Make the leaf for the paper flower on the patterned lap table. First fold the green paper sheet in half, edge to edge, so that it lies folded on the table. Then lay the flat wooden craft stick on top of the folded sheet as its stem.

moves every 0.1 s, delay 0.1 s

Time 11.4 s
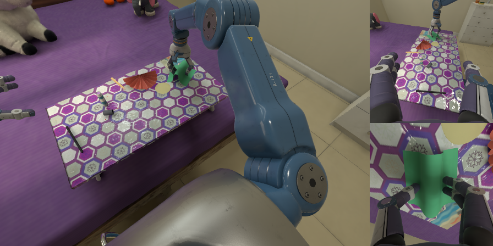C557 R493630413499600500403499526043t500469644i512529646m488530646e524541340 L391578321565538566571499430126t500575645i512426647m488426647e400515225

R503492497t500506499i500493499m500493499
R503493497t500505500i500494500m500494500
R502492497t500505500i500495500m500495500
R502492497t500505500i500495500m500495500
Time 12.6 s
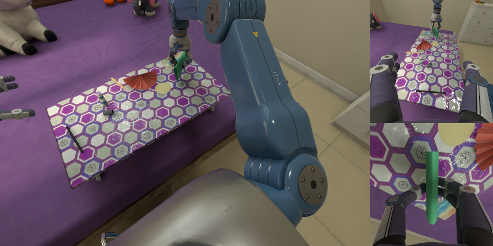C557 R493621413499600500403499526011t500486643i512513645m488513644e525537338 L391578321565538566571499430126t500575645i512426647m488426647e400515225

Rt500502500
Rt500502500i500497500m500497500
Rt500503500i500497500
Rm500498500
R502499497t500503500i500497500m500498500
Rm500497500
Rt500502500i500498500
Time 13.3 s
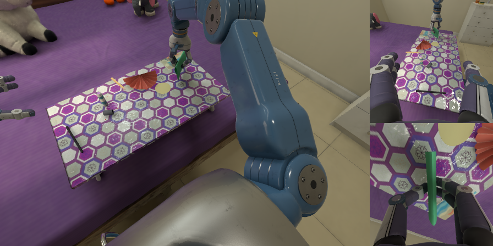C557 R493621413499600500403499526003t500489643i512509645m488510645e525537338 L391578321565538566571499430126t500575645i512426647m488426647e400515225

Rt500500501m500499500
Rt500499501i500500501m500500501
Rt500498501i500501501m500501501
Rt500498501
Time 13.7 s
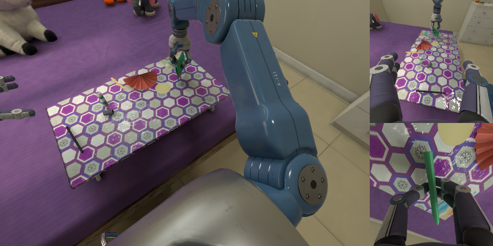C557 R493621413499600500403499526001t500490644i512507645m488508645e525537338 L391578321565538566571499430126t500575645i512426647m488426647e400515225

hold
hold
Rm500501501
Rt500499501i500501501
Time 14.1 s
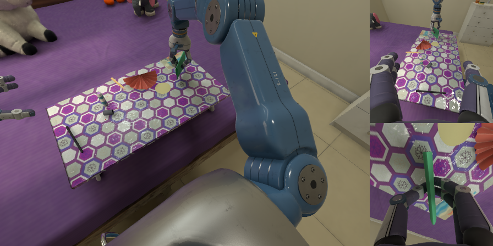C557 R493621413499600500403499526003t500488644i512508646m488509646e525537338 L391578321565538566571499430126t500575645i512426647m488426647e400515225

R501499498501500503500
R498498499503500510500
R496499499504501516500
R497501499505501518500m500499500
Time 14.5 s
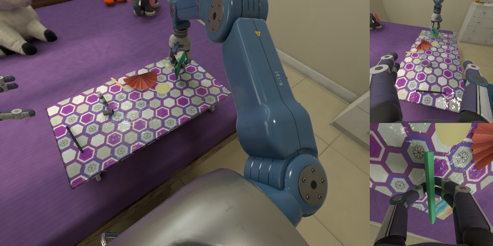C557 R492621413493600502404492525005t500487645i512509646m488510646e527536338 L391578321565538565571499430126t500575645i512426647m488426647e400514225

R498505499505500517500i500499500
R500509499505500517500
R503511498504500515500
R506509497503500511500t500501500
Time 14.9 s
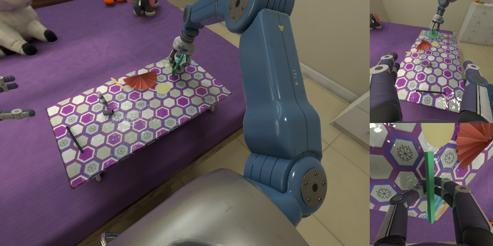C557 R489624414467594509409466524005t500487645i512509647m488509647e538532338 L391578321565538566571499430126t500575645i512426647m488426647e400515225

R507507497502501504500
R507506497499501495500
R505504497498500492500
R503502497499500495500
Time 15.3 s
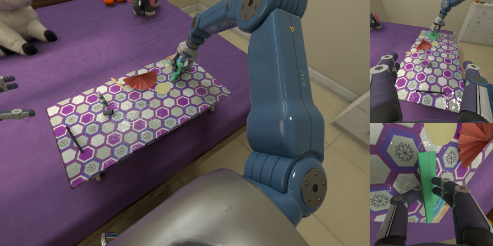C557 R490628414461591511412459524004t500488645i512508647m488509646e542533339 L391578321565538566571499430126t500575645i512426647m488426647e400515225

hold
hold
R502498498
hold
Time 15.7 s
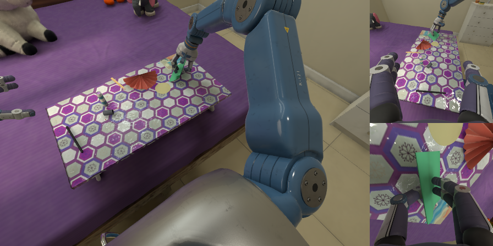C557 R491629413465593510410463524004t500488645i512508647m488509646e540534339 L391578321565538566571499430126t500575645i512426647m488426647e400515225

hold
R510500496498500494500
R518502494497500489500t500494501i500507501m500507501
R516500495497501487500t500480501i500522501m500521501
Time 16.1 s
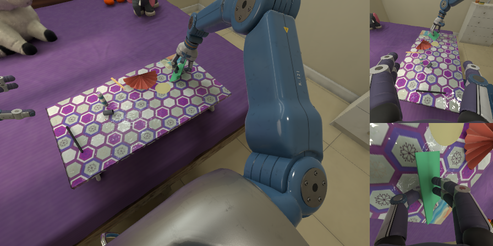C557 R492629413468594508409467524004t500488645i512508647m488509646e539534339 L391578321565538566571499430126t500575645i512426647m488426647e400515225

R511498496497501486500t500470500i500529500m500530500
R508497496496500486500t500474499i500528499m500528499
R508496496496500487500m500518499
R506495496497501487500
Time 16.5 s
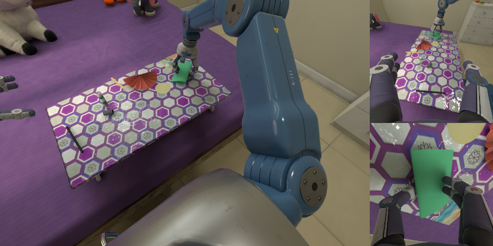C557 R497629412487599503404487525055t500462646i512534647m488534647e534535339 L391578321565538566571499430126t500575645i512426647m488426647e400515225

R504494496497501487500
R502496497498500492500
hold
R503499497
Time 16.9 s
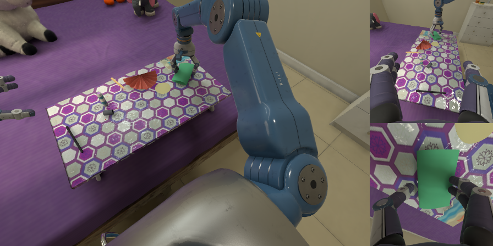C557 R499628412503600499403503526070t500456645i512543646m488542647e527538339 L391578321565538566571499430126t500575645i512426647m488426647e400514225

hold
hold
R502496497500504498500t500506500i500494500m500494500
R502494496499508496500t500512500i500488500m500488500
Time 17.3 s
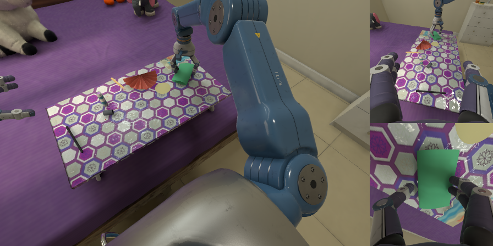C557 R498628411503600499403504526070t500456645i512543646m488543647e527538339 L391578321565538566571499430126t500575645i512426647m488426647e400515225

R502493496499509495500t500512500i500488500m500488500
R502492496499508496500t500512500i500488500m500488500
R506490496499505497500t500502500i500498500m500498500
R511489495500502499500t500505499i500496499m500496499
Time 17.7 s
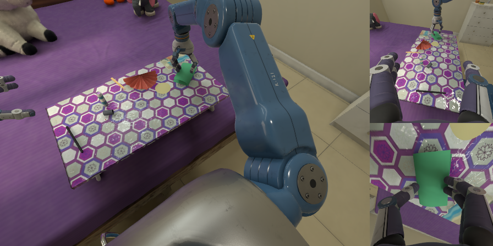C557 R498625411509600496407510536046t500468645i512531647m488531647e524540339 L391578321565538566571499430126t500575645i512426647m488426647e400515225

R515491493t500501500i500499500m500499500
R516493492t500505499i500496499m500496499
R511496494t500503500i500496500m500497500
Ri500499500m500498500
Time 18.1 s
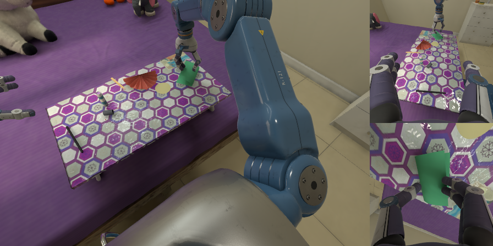C557 R503622410510599496408510538039t500472645i512528646m488528646e528535338 L391578321565538566571499430126t500575645i512426647m488426647e400515225

Rt500501501i500498501m500498501
Rt500502500i500499500m500498500
Rt500500501i500501500m500500501
Ri500499500m500499500
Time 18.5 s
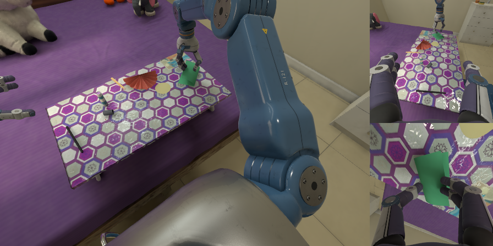C557 R504622409510599496408511538034t500475645i512525646m488525647e529535338 L391578321565538566571499430126t500575645i512426647m488426647e400515225

Rt500499500m500501500
Rm500499500
R503500497t500493500i500506501m500507500
R505503497501501502500t500491500i500509500m500509500
R506507497502501504500
R504508498502500505500
R501509499503500506500
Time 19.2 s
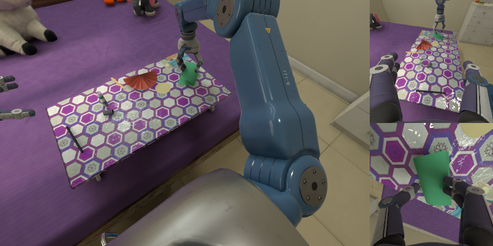C557 R504623409507600497408507538049t500467646i512532647m488532647e531534338 L391578321565538566571499430126t500575645i512426647m488426647e400515225

R500509499503500506500
R501507498502501505500
R502503498
hold
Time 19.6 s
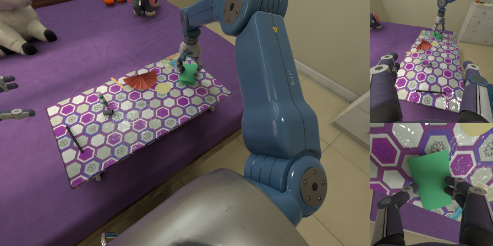C557 R504628410498600501408498539052t500465646i512534646m488534647e534534338 L391578321565538566571499430126t500575645i512426647m488426647e400515225

hold
R502499497501500500500
R503502498502499503500
R503505498503499507500
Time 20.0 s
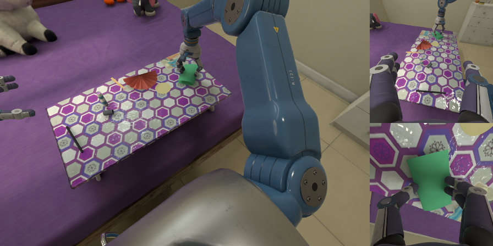C557 R503628410498600501408497539052t500465646i512534646m488534647e535533338 L391578321565538566571499430126t500575645i512426647m488426647e400515225

R504506498504500509500
R504504499504500509500
R504504498503500507500
R504504498502501505500
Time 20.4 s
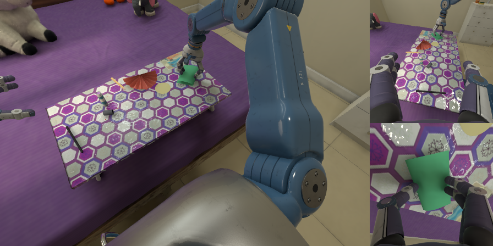C557 R503631410485599506408484537052t500465646i512534646m488534647e541532338 L391578321565538566571499430126t500575645i512426647m488426647e400515225

hold
R503503498501500501500
R503498498501500502500
R503493497501500504500t500498501
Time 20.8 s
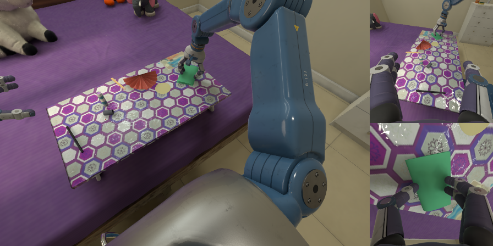C557 R504631411481598509409479537051t500466645i512534646m488534647e544532338 L391578321565538566571499430126t500575645i512426647m488426647e400515226

R504488497502500505500
R505486496502500504500
R504490497t500501500
hold
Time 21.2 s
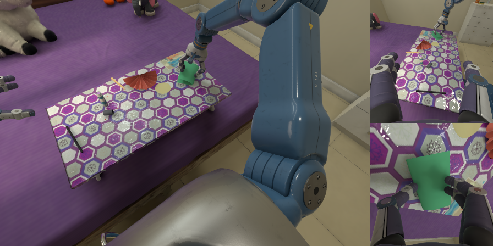C557 R504627410475596511411473536053t500464646i512534646m488534647e550529336 L391578321565538565571499430126t500575645i512426647m488426647e400515225

hold
hold
hold
hold
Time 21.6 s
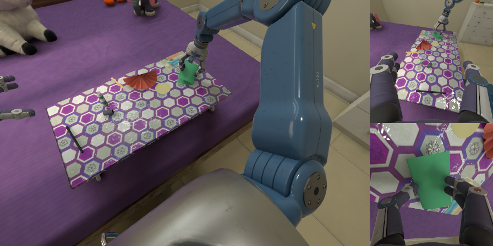C557 R504626410475596511411473536052t500465646i512534646m488534647e550529336 L391578321565538565571499430126t500575645i512426647m488426647e400515225

hold
R504498498
hold
hold
hold
